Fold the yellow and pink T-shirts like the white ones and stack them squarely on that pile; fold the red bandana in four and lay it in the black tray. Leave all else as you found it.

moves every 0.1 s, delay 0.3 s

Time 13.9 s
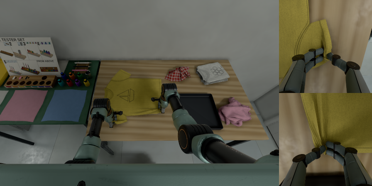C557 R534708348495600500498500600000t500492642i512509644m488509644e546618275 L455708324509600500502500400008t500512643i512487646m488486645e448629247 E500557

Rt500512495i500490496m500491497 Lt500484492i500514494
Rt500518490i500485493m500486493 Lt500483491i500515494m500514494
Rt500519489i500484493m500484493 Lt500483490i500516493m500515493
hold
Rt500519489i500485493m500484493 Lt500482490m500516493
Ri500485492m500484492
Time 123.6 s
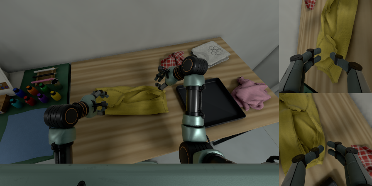C557 R521639353455583533521474594008t500487645i512512646m488513646e546624265 L457636322529572563518561422021t500520645i512481647m488481647e444628214 E500557

R486507511494498502500m500501501
R488510509495499502500t500497501
R489513506497500501500
R491513504498501501500i500501500
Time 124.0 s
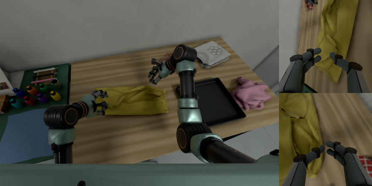C557 R513642361450585517515489598003t500490645i512510646m488511646e545617277 L457636322529572563518561422021t500520645i512481647m488481647e444628214 E500557

R492512502498500502500
R494509500498500502500
R497506496498500502500
R498502492498500503500
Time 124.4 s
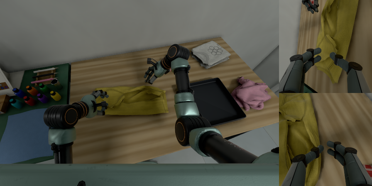C557 R508648365448585510514497599008t500487645i512512647m488512647e543614281 L457636322529572563518561422021t500520645i512481647m488481647e444628213 E500557

R500502488498500503500
R501502486498500504500
R501502486498500504500
R501502487499500504500
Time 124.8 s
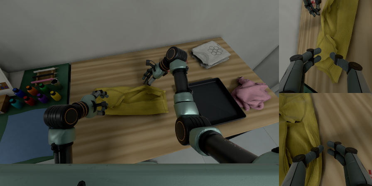C557 R506651363445583507514501599008t500487645i512512647m488512647e544614281 L457636322529572563518560422021t500520645i512481647m488481647e444628213 E500557

R500502488500501505500
R500504488501501505500
R500504488502501505500
R500503488503500505500
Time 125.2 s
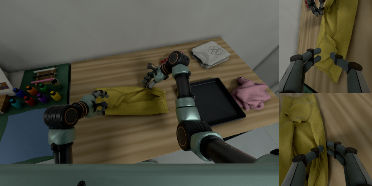C557 R506652358440580505514504599008t500487645i512512647m488512647e545617277 L457636322529572563518561422021t500520645i512481647m488481647e444628214 E500557

R500502488502500505500
R499501488501500505500
R499500487500501504500
R499500486500500504500
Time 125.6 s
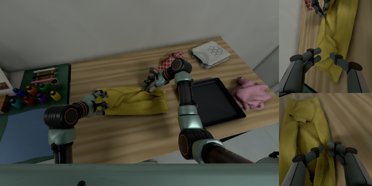C557 R506653354435575508515503599008t500487645i512512647m488512647e547621270 L457636322529572563518561422021t500520645i512481647m488481647e444628214 E500557

R499501486500500503500
R499500488500500503500
R500499490
R501495493
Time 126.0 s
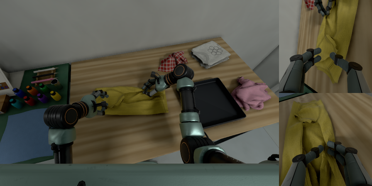C557 R505654349430571509515503599008t500487645i512512647m488512647e548624265 L457636322529572563518561422021t500520645i512481647m488481647e444628214 E500557

R502491495
R503486496501500500500
R504483496501500499500
R507481496502501497500
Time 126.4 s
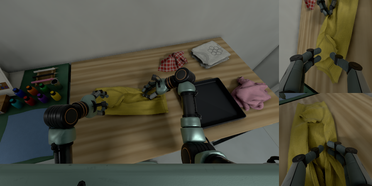C557 R505654345429569509515503599008t500487645i512512647m488512647e548626261 L457636322529572563518561422021t500520645i512481647m488481647e444628214 E500557

R511482496504501495500
R517483494506502492500
R522483494508503489500
R527482493509503487500
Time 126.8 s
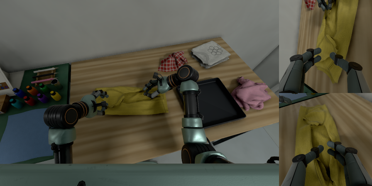C557 R506648344429570510516502599008t500487645i512512647m488512647e549626260 L457636322529572563518561422021t500520645i512481647m488481647e444628214 E500557

R528483494510503486500
R518490496506502490500
R506496498502501496500
hold
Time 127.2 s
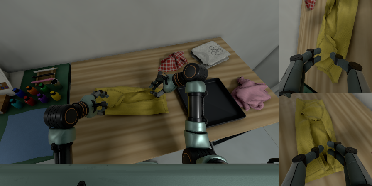C557 R516640342441578521519488597008t500487645i512512647m488512647e549627257 L457636322529572563518561422021t500520645i512481647m488481647e444628214 E500557

hold
R500498499
R500493499e501495500 L501494499e498495501
R500486499e501487500 L500486499e498487501
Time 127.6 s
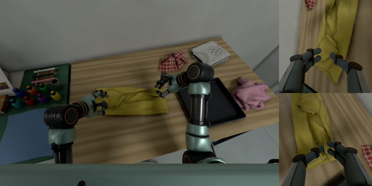C557 R521638341449582527520481596008t500487645i512512647m488512647e549627255 L457636322529572563518561422021t500520645i512481647m488481647e444628214 E500557

R500478499e501480501 L500478499e499481502
R500475499e500478501 L500475499e500479502
R500476499e500478501 L501476499e500479502
R500481500e501479499 L500481499e499478499
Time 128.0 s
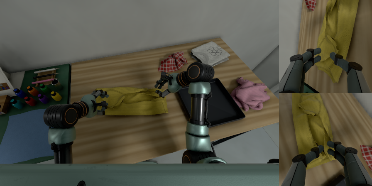C557 R521638341449582527520481596008t500487645i512512647m488512647e549627255 L457635322530572563518561422021t500520645i512481647m488481647e444628214 E500557

R500490499e501487498 L500490499e498486498
hold
hold
hold
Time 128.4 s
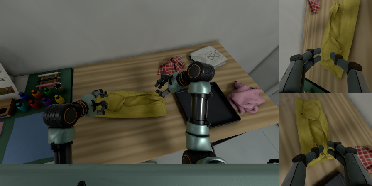C557 R521637341449582527520481596008t500487645i512512647m488512647e549627256 L457635322530572563518561422021t500520645i512481647m488481647e444628214 E500557

hold
R500500501503494500500t500499500m500501500 L503500500501503500500t500501500m500499500
R500502502506488501500t500498500i500501500 L505502501501506501500i500499500
R500503503507485501500 L506503502502508502500
